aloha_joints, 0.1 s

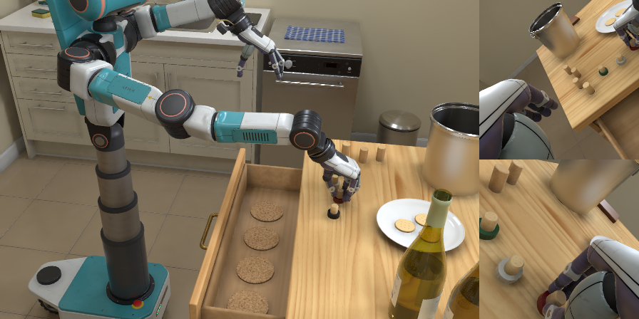R joints 81 25 -52 27 -111 60 159, 762 -323 190, 0 0 -100, 97 26 0, 11, tips 15 35 122, 21 61 122, 4 62 124, -12 54 119, -28 57 108. L joints 106 15 -78 98 68 -98 79, 517 -60 384, 0 0 -100, -100 0 0, 93, tips 15 10 122, 21 -103 119, 4 -105 123, -13 -106 119, -28 -102 98. Torso joints 454. Camera 679 -1403 940, -14 84 -53, 99 17 1
[1.842, 0.270, -1.369, 1.710, 1.190, -1.704, 1.374, 1.00, 0.015, 0.010, 0.122, 0.021, -0.103, 0.119, 0.004, -0.105, 0.123, -0.013, -0.106, 0.119, -0.028, -0.102, 0.098, 1.416, 0.442, -0.910, 0.468, -1.940, 1.053, 2.769, 0.12, 0.015, 0.035, 0.122, 0.021, 0.061, 0.122, 0.004, 0.062, 0.124, -0.012, 0.054, 0.119, -0.028, 0.057, 0.108, 0.454]

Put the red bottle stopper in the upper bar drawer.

[1.842, 0.270, -1.368, 1.712, 1.190, -1.704, 1.375, 1.00, 0.015, 0.010, 0.122, 0.021, -0.103, 0.119, 0.004, -0.105, 0.123, -0.013, -0.106, 0.119, -0.028, -0.102, 0.098, 1.427, 0.458, -0.915, 0.504, -1.945, 1.078, 2.794, 0.00, 0.017, 0.048, 0.117, 0.020, 0.054, 0.120, 0.004, 0.053, 0.121, -0.012, 0.054, 0.119, -0.028, 0.056, 0.108, 0.454]
